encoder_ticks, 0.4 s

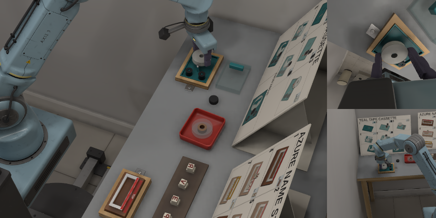R joints 44 35 -2 91 -16 63 -23, 452 -388 42, 1 -1 -100, -64 -77 0, 53. Torso joints 417. Camera -553 -801 1146, 55 29 -78, 41 -91 -6
2545,2443,2030,3079,1863,2769,1785,53,417

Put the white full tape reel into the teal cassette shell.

2546,2451,2031,3086,1870,2750,1789,43,417
